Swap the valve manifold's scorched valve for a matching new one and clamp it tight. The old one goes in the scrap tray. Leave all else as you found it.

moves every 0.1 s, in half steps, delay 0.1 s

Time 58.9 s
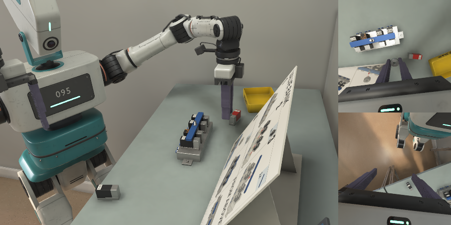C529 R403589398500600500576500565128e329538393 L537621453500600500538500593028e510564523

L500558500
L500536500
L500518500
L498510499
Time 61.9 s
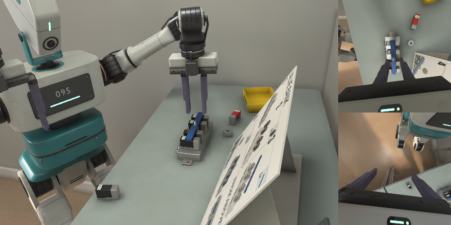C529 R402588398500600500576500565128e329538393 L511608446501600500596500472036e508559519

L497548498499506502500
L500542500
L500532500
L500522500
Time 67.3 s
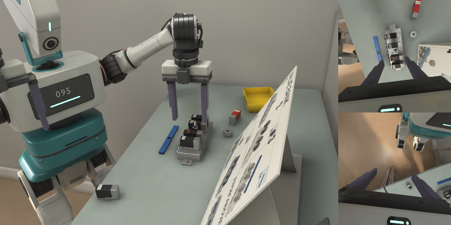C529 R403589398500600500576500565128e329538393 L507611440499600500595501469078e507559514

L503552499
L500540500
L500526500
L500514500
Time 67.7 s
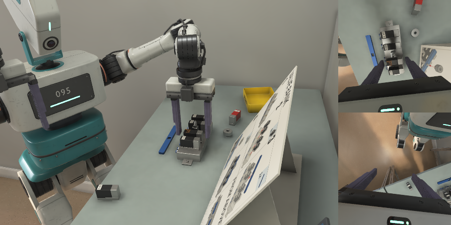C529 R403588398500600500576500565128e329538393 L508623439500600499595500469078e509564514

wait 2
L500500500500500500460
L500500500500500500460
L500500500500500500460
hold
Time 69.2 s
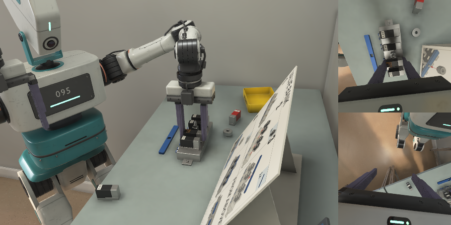C529 R403588398500600500576500565128e329538393 L508625439500600499595500469055e510564514

L500466500
L500448500
L501438503500498500500
L507432507500494500500e485470497
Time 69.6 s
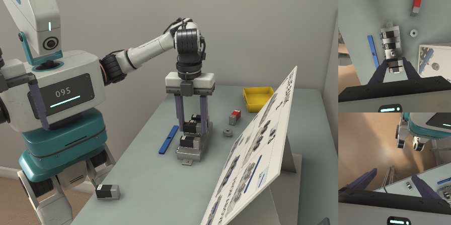C529 R403588398500600500576500565128e329538393 L508616439500600499595500469055e509562514

L516434515500488500500e485470505
L538458537500470500500e495486526
L562484559500452500500
L579498576500442500500
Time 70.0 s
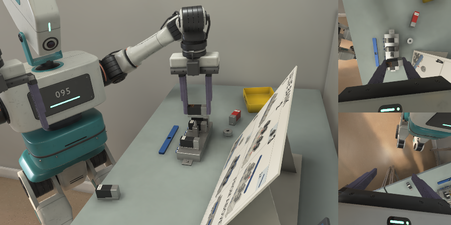C529 R402588398500600500576500565128e329538393 L517605447500600499600500491055e507558519

L585500582502436501500
L588500584502432501500e504512553
L590500585503432499500e501510546
L587498586501432498500e502512542
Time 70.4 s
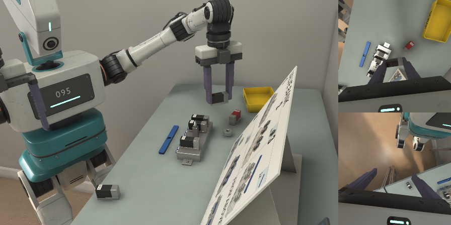C529 R403588398500600500576500565128e329538393 L533605463499600499594501534055e508561529

L587500586501432498500e500514536
L588500584501432498500e499508523
L588500584500432500500e501506513
L588500584500432500500e501504503
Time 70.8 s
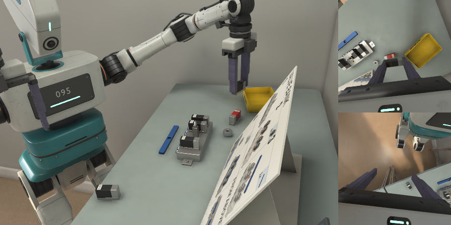C529 R403589398500600500576500565128e329538393 L553605482499600499564501577055e508564536

L588502584501434498500e506500487
L582502575504438498500e502498475
L571510563502446497500
L548534543502464497500
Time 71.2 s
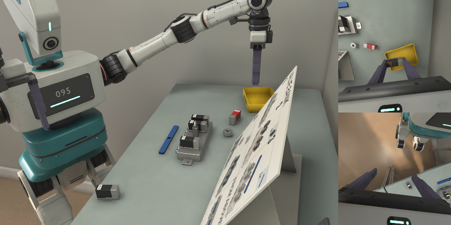C529 R403588398500600500576500565128e329538393 L571606499499600499521501598055e509564534

L528554523501482498500
L512540508
hold
hold
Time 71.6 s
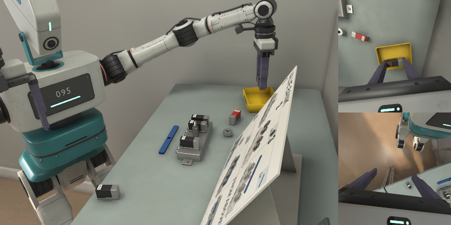C529 R403588398500600500576500565128e329538393 L576614504500600500508500600055e511568534

L501498498500500500500
L501500498
hold
hold
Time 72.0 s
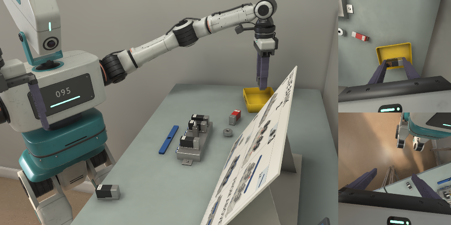C529 R403588398500600500576500565128e329538393 L576614504500600500508500600055e511568534

hold
L500510500
L497524501
L497544501
L498556499
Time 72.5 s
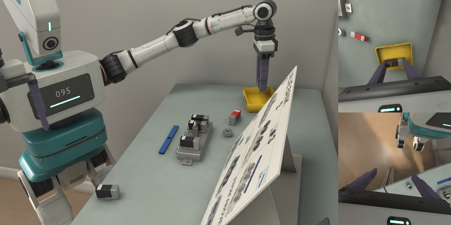C529 R403588398500600500576500565128e329538393 L576618504500600500508500600055e511571537

L498558499
L498550499e501514517
L498532499
L500514500
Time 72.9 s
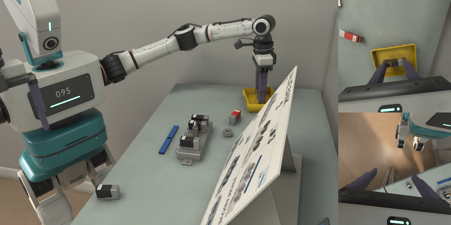C529 R403588398500600500576500565128e329538393 L575629503500600500508500600055e511574541

hold
hold
L499504502500500500513
hold
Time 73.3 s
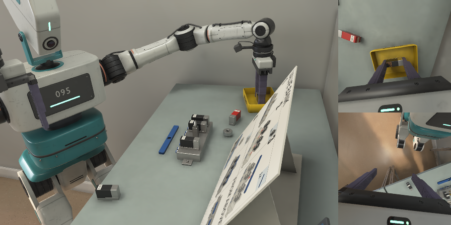C529 R402588398500600500576500565128e329538393 L575630503500600500508500600055e511574541

hold
hold
L500500500
L500490500
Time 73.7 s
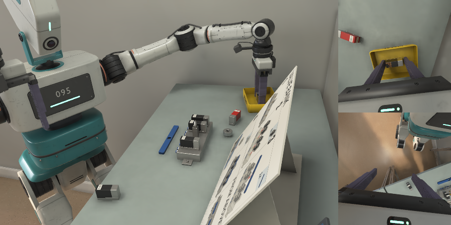C529 R403588398500600500576500565128e329538393 L575631504500600500508500600068e511575542

L500478500
L500466500
L500458500
L500454500
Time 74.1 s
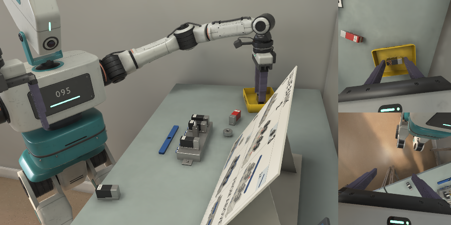C529 R403588398500600500576500565128e329538393 L575625504500600500508500600068e511573541

L498448496502500501512
L489430488502504501500
L475418476500510500500
L449438454500518500500e486470503
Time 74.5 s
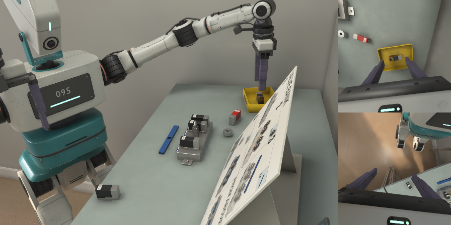C529 R403588398500600500576500565128e329538393 L573609501500600500511500599080e510567535

L426470435500526500500e490482520
L413492424502532501500e492492519
L408498418500534500500
L404500413499534502500
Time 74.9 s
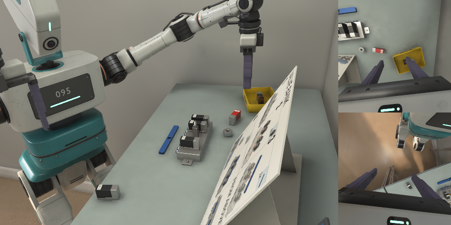C529 R403588398500600500576500565128e329538393 L555605485501600500533499594080e508564538

L404502413499534502500
L405504414499536502500e500488474
L404502413501536503500e497480465
L404500413499534502500e496478455
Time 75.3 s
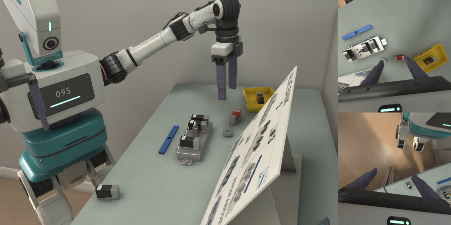C529 R403588398500600500576500565128e329538393 L537605469501600500554499584080e508562535

L404502413499534502500e495480449
L405502414498534503500e495480442
L405502414498536503500e490478434
L405502414499536502500
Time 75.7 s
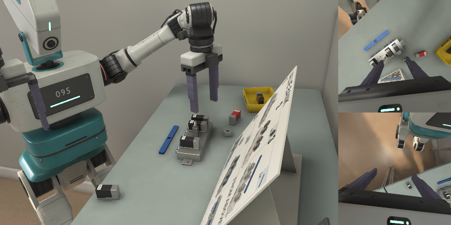C529 R403588398500600500576500565128e329538393 L516605450501600500574499567080e507557524

L405500414499534502500
L405500414499534502500
L407500415499534502500e470484418
L405500414499534502500e462484415
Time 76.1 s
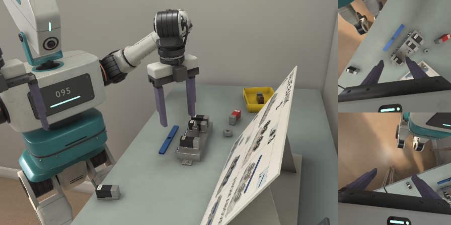C529 R403588398500600500576500565128e329538393 L493605429500600501590500543080e501553502

L407500415500534500500e456490414
L407502415498534499500e450496412
L407500415497534501500e441500414
L407500415499534502500e434504414
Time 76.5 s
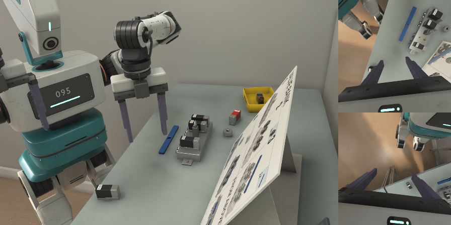C529 R403589398500600500576500565128e329538393 L475605413501600501598499521080e493551487

L409502417499534502500e427510414
L416512424497532501500e428516424
L428528434498526499500e436522441
L455546456498516499500
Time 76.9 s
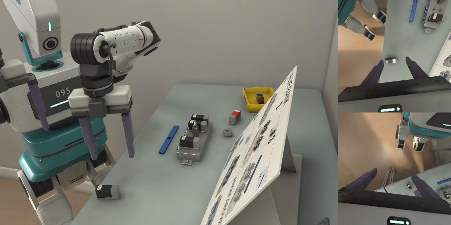C529 R402589398500600500576500565128e329538393 L454608394500600501600500494080e473555465

L478558479498508499500
L493542493497504501500
hold
hold
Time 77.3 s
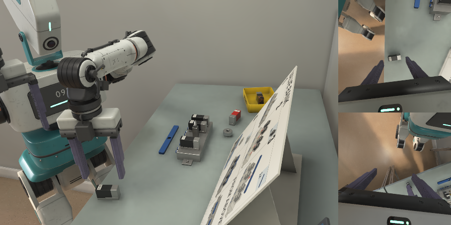C529 R403588398500600500576500565128e329538393 L451617392500600500600500490080e473558463

hold
hold
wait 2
L501520498500498500494
L501542498
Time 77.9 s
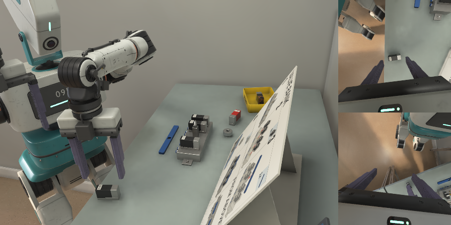C529 R402588398500600500576500565128e329538393 L451618391500600500600500491080e474559463

L500558500502498501500
L498560499500498500500
L498546499e507514497
L500528500e503504499
